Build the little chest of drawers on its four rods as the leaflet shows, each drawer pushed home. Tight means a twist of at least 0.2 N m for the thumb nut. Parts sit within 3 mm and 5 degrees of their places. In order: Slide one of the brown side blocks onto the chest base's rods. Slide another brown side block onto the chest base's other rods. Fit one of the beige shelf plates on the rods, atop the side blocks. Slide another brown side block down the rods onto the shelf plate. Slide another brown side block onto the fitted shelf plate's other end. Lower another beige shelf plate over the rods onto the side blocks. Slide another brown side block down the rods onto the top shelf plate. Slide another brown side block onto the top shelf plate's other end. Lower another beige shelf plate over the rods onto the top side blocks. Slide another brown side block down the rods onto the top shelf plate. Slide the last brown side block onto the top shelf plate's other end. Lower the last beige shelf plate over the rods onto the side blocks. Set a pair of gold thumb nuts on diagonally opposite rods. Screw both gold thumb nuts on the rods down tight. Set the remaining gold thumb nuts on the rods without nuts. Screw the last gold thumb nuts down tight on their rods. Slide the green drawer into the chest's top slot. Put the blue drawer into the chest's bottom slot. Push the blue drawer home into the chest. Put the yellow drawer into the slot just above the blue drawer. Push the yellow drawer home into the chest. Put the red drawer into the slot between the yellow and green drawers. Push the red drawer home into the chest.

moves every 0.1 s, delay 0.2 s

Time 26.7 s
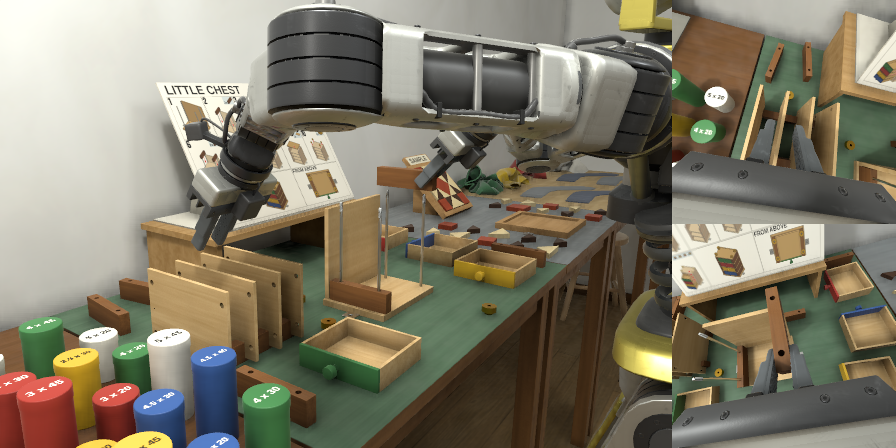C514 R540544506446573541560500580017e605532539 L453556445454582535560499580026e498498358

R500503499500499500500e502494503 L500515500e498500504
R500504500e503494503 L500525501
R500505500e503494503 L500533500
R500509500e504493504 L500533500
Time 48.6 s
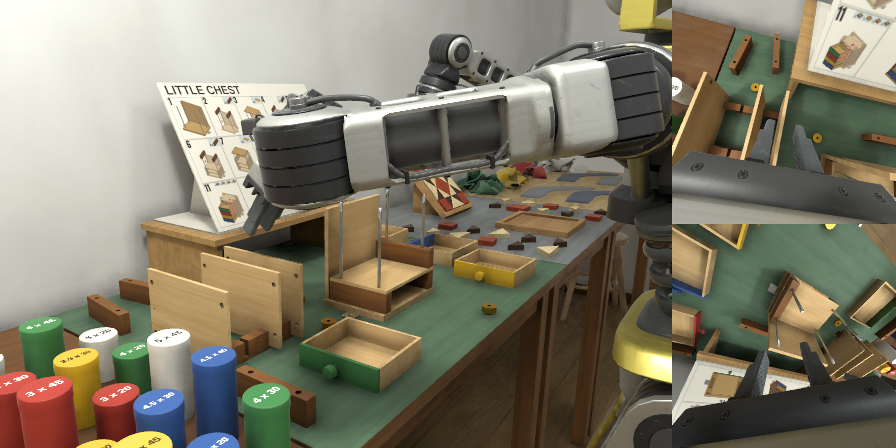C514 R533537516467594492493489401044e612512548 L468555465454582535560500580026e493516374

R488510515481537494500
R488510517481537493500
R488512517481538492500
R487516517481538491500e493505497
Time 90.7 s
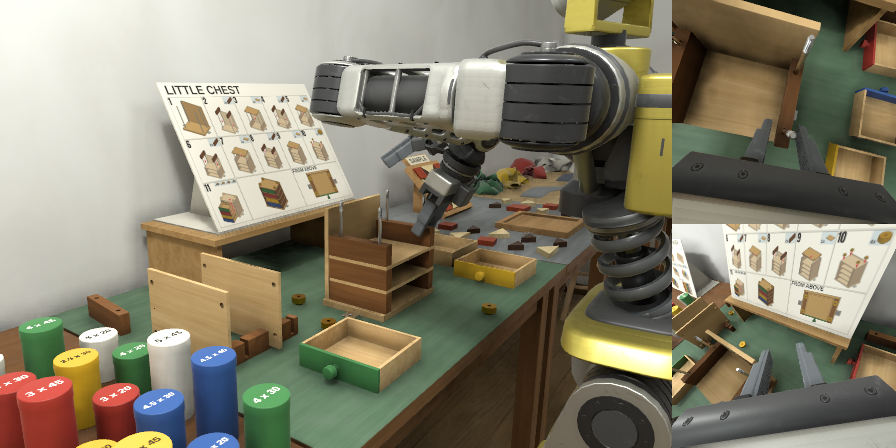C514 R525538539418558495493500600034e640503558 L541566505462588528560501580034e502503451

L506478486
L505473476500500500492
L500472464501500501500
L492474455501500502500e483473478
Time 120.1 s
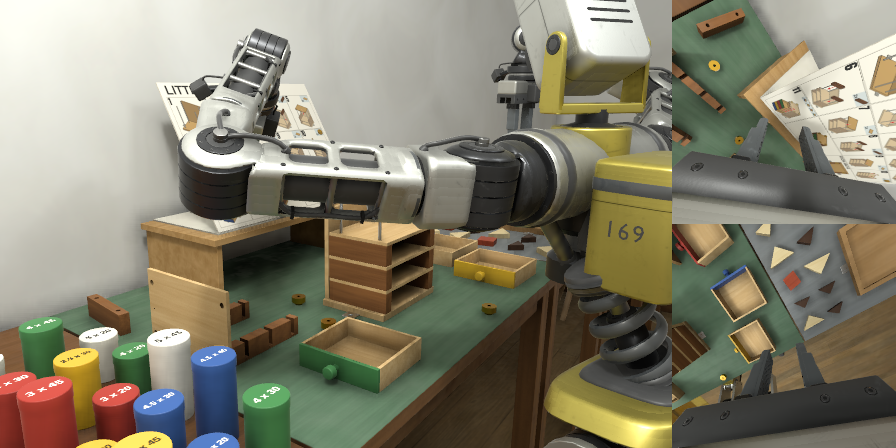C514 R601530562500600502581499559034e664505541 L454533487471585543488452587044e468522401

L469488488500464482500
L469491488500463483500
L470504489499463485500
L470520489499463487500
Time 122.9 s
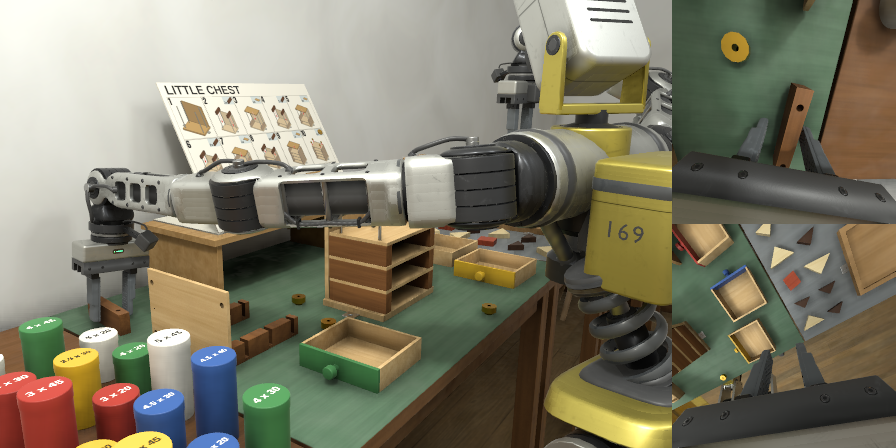C514 R601530562500600502581499559034e664505541 L406595468493600493431490428044e470537433

hold
L500500500500500501460
L500500500500500501460
L500500500500500500460
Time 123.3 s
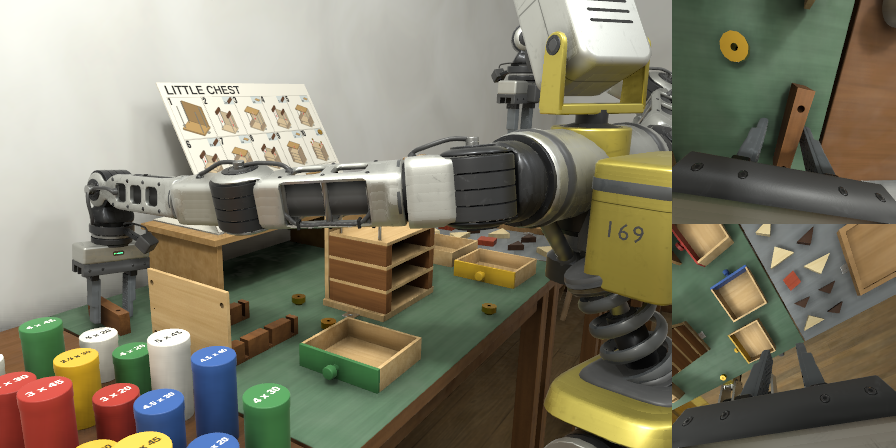C514 R601530562500600502581499559034e664505541 L406595468493599493431490428042e470537432

L500500500500500499483
hold
L500500500
hold
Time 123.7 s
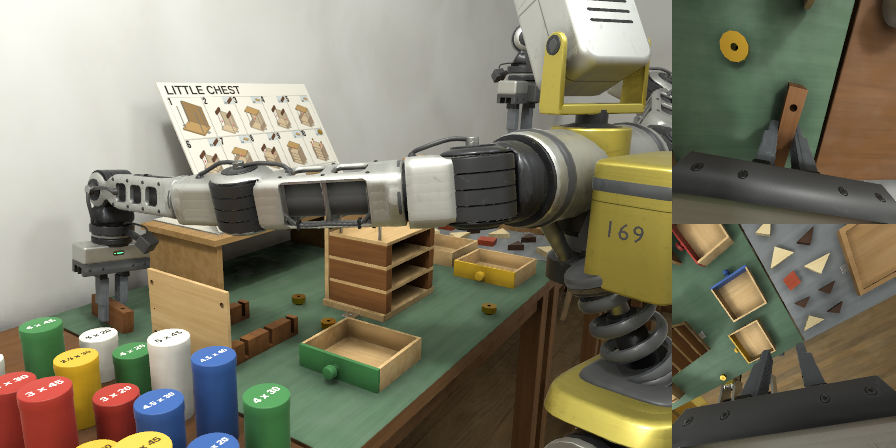C514 R601530562500600502581499559034e664505541 L406595468493600493431490428017e470537432

hold
L500495500
L501488499
L504476497
L507465495
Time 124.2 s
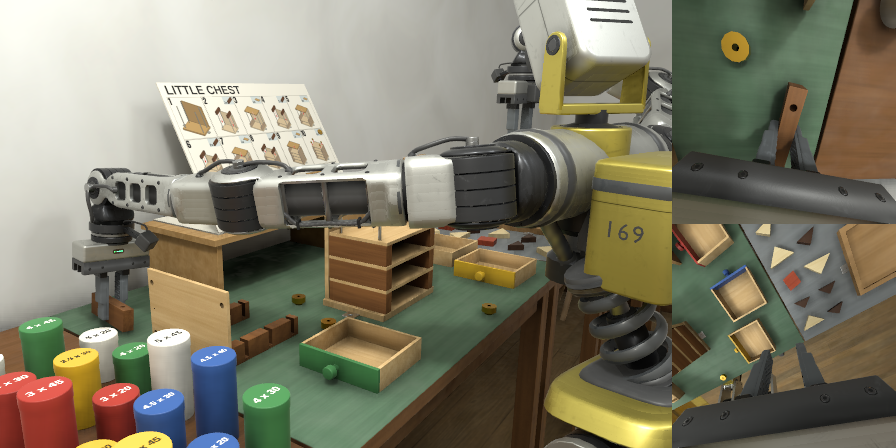C514 R601530562500600502581499559034e664505541 L406592468493600493431490428017e469536431

L510455492e494482475
L513450489e496480474
L515449488e498481477
L517450488
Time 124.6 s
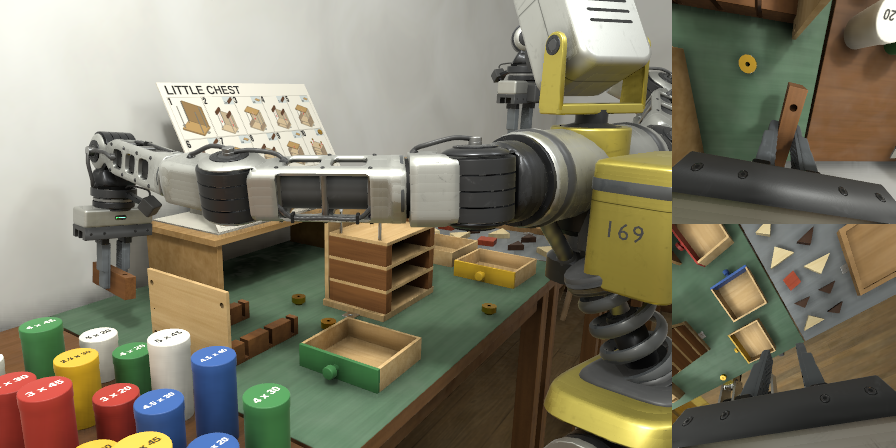C514 R601530562500600502581499559034e664505541 L410574464493599493431490428017e467529420

L520457484
L525466480
L530481477
L533495475
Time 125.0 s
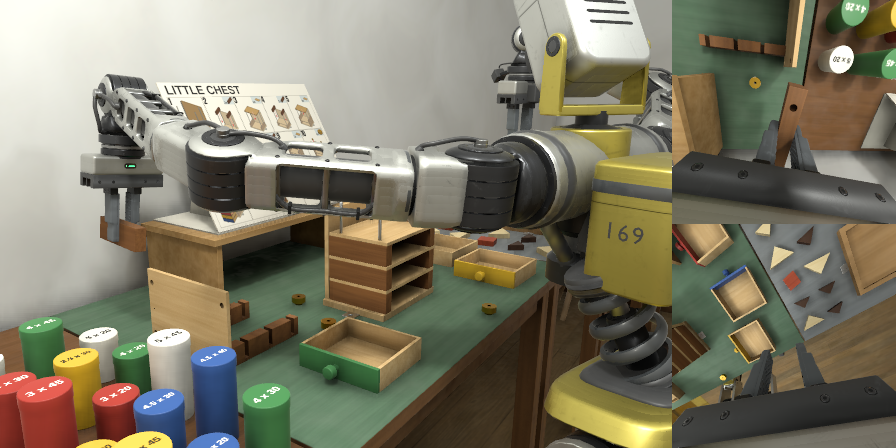C514 R601530562500600502581499559034e664505541 L419555458492599493431490428017e467524409

L533506474
L531510475
L524509482
L516507489
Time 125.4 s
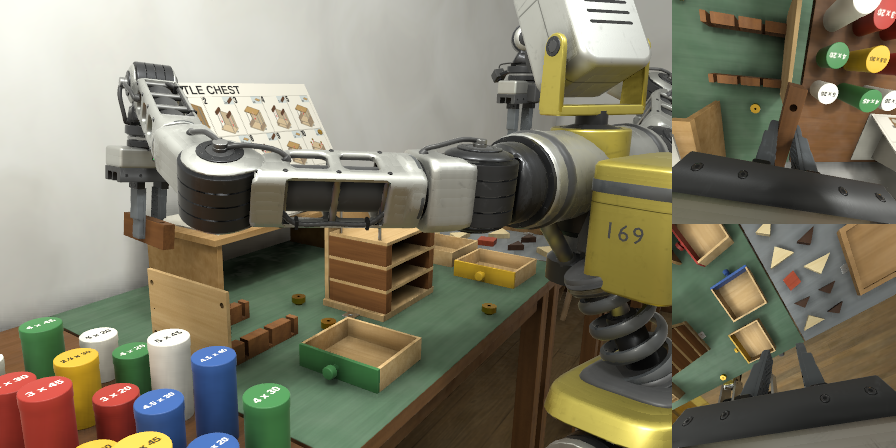C514 R601530562500600502581499559034e664505541 L435556446492599493431489428017e470527392

L508504495
hold
hold
hold
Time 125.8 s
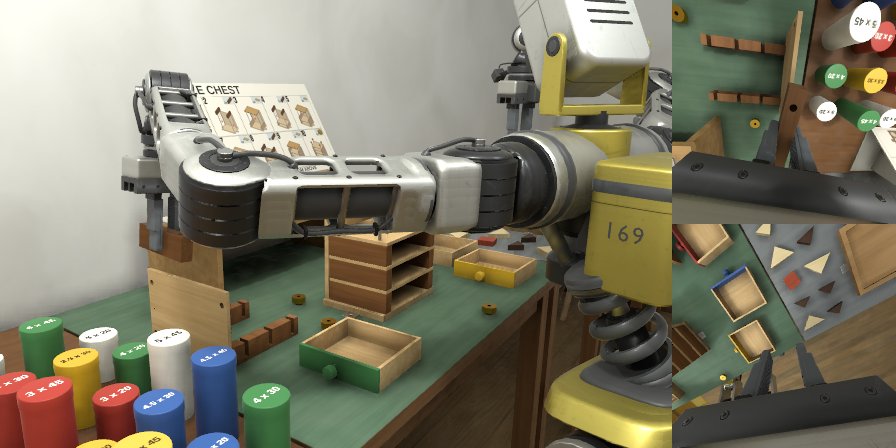C514 R601530562500600502581499559034e664505541 L438557444493600493431490428017e472528387

B500500504
B498500514
B496500528
R499499499 L500500498 B494500542
B493500554
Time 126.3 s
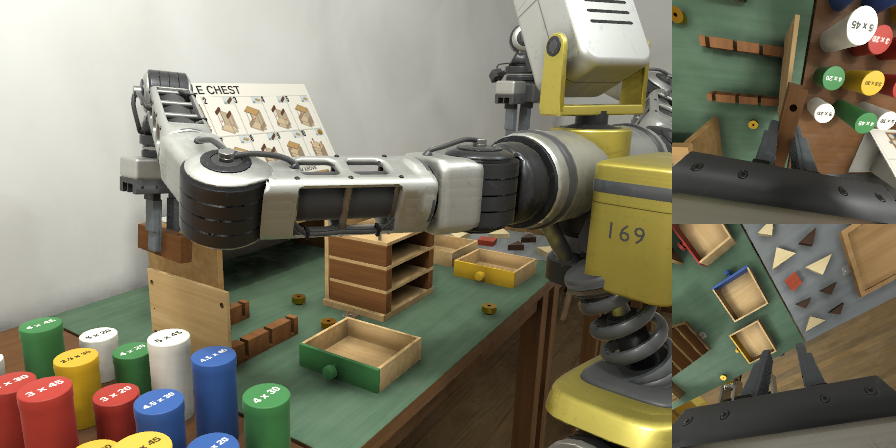C514 R598530562500600502579499561034e660505543 L438557439493599492433490427017e474528381

R499500500 B491499563
L500500499 B490499568
B490499571
B491500570
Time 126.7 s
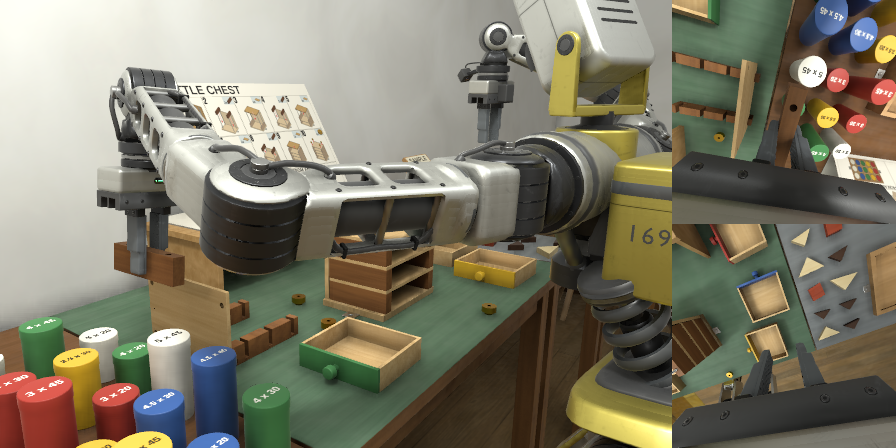C514 R575530557499600501565499576034e641505551 L443557404495600491449490415017e489528357

B491500566
B492499558
B493499549
L500499501 B495500537
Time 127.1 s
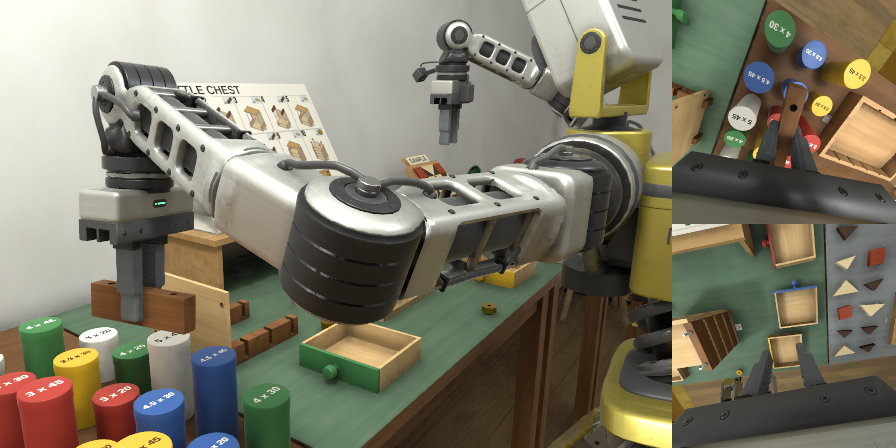C514 R556530549499600501550499586034e619505555 L453558375497600491465490407017e510528334

L499500501 B497500522
L499500501 B499500506
R501501501 L499499502 B496500488
R501500501 B491500470
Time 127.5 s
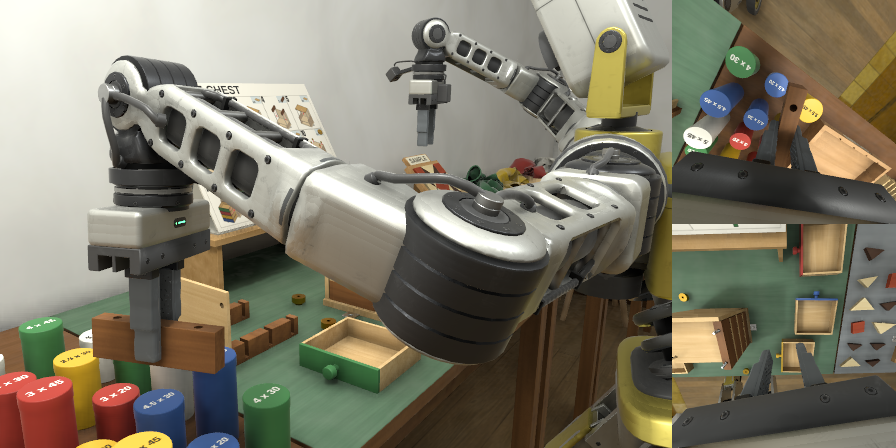C514 R546530543499600501542499591034e611505555 L461557360497600491475490404017e518528327

R503499500 L501499501 B485501454
B483501446
R501500500 L500500501 B483501446
B486501455
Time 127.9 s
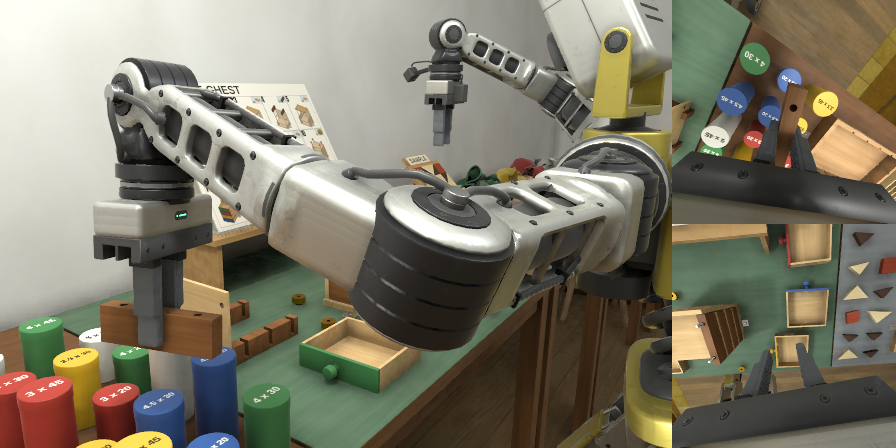C514 R567530547499600501553499585034e632505550 L458557376496600491463490408017e511528336

B491500471
R499500500 L500500499
R498500500 L500500499
R498500500
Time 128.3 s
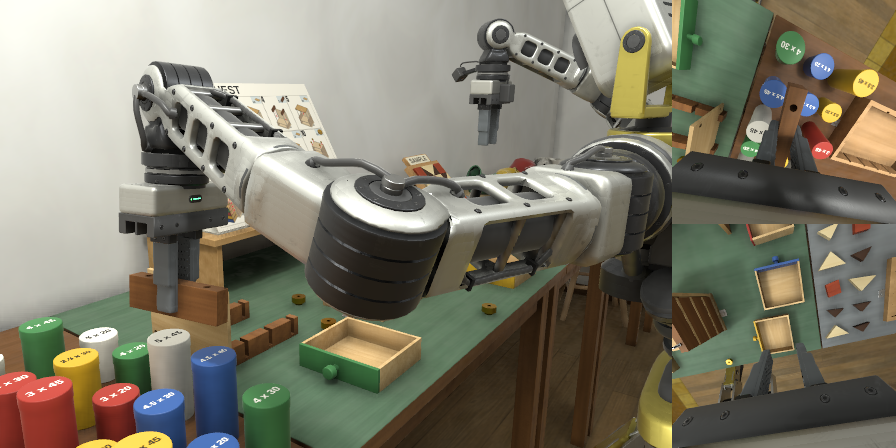C514 R582530547499600502561499579034e648505545 L458557388495599491454490412017e506528343

L500500499
hold
hold
L500499508500506499500
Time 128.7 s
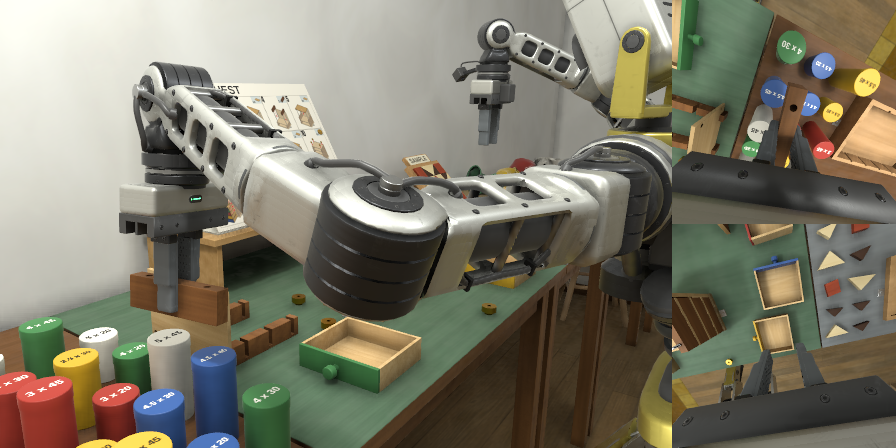C514 R581530548499600501560499580034e646505545 L458557388495600491454490412017e506528343

L501498517501514499500
L503496531501525499500
L505495542502535498500
L507494548502540497500
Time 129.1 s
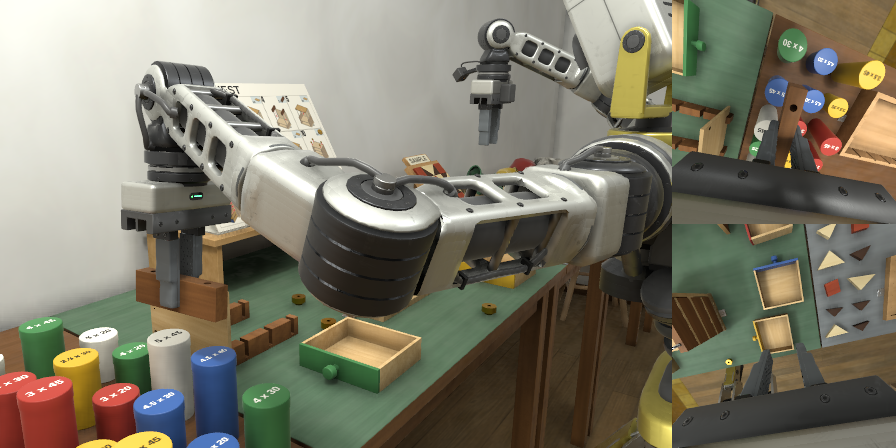C514 R581530548499600502560499580034e647505545 L458557393495600493441491419017e504527347

L510493550502542497500e486495529
L513492550502543498500e488489529
L515492549501543499500e490485529
L517492548501543499500e492487528
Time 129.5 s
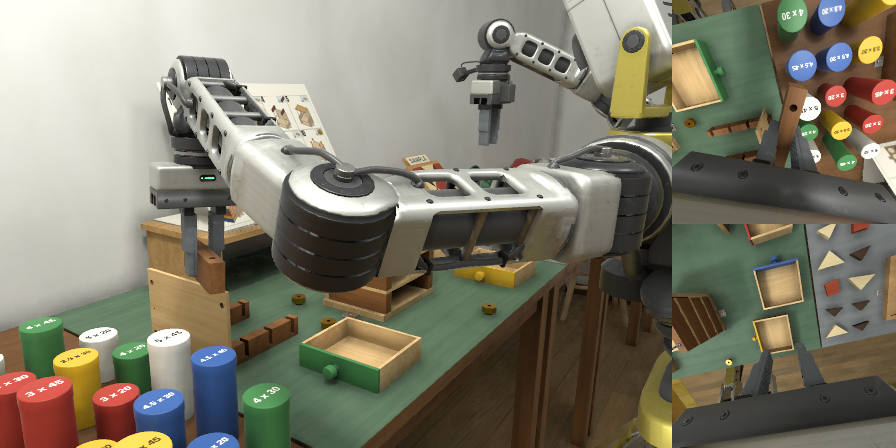C514 R581530547499600502560499580034e647505545 L462553417497600499403496477017e497525359

L520491547501543499500e494485528
L522491545501543499500e495486530
L524491544501543500500e496490531
L526492542501543500500e498488531
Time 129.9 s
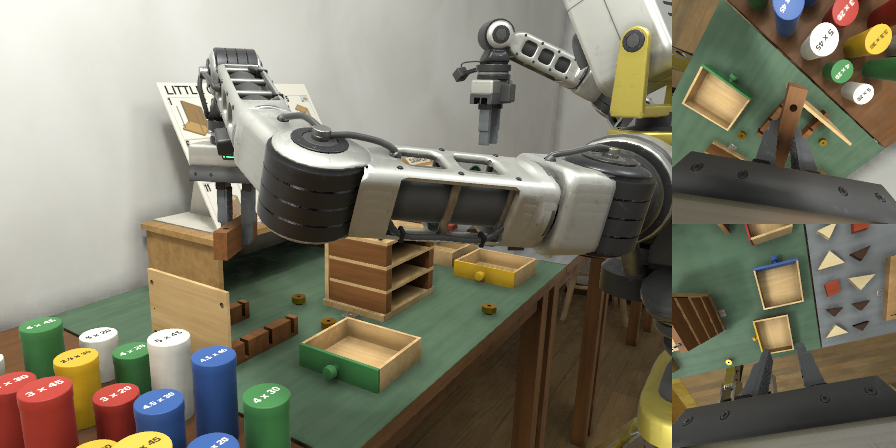C514 R581530547499600502560499580034e647505545 L469550435498600501406497534017e494518373

L528492540500543500500e501485529
L531492539500542500500e501489533
L533492538500543500500e503488532
L534493535500543500500e506485530
